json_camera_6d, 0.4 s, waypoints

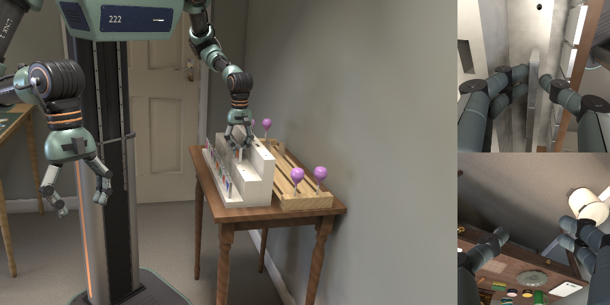R -283 97 701, 9 97 23, 68 -23 70, 56, tips 0 -37 145, 12 36 146, -12 36 146. L 38 -23 1335, 0 93 38, -97 8 -22, 12, tips 0 15 145, 12 -14 147, -12 -14 147. Base. Camera 630, 6 -93 -37
{"right": {"position": [-0.283, 0.097, 0.701], "rotation": [-0.731, -0.091, 0.676, 0.676, -0.232, 0.699], "gripper": 0.056, "thumb": [0.000, -0.037, 0.145], "index": [0.012, 0.036, 0.146], "middle": [-0.012, 0.036, 0.146]}, "left": {"position": [0.038, -0.023, 1.335], "rotation": [0.234, 0.369, -0.900, -0.972, 0.085, -0.218], "gripper": 0.012, "thumb": [0.000, 0.015, 0.145], "index": [0.012, -0.014, 0.147], "middle": [-0.012, -0.014, 0.147]}, "base": [0.000, 0.000, 0.000]}

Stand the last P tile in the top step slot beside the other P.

{"right": {"position": [-0.283, 0.098, 0.701], "rotation": [-0.730, -0.090, 0.678, 0.676, -0.239, 0.697], "gripper": 0.057, "thumb": [0.000, -0.037, 0.145], "index": [0.012, 0.037, 0.146], "middle": [-0.012, 0.037, 0.146]}, "left": {"position": [0.046, -0.050, 1.323], "rotation": [0.114, 0.372, -0.921, -0.993, 0.032, -0.109], "gripper": 0.020, "thumb": [0.000, 0.019, 0.145], "index": [0.012, -0.019, 0.147], "middle": [-0.012, -0.019, 0.147]}, "base": [0.000, 0.000, -0.001]}
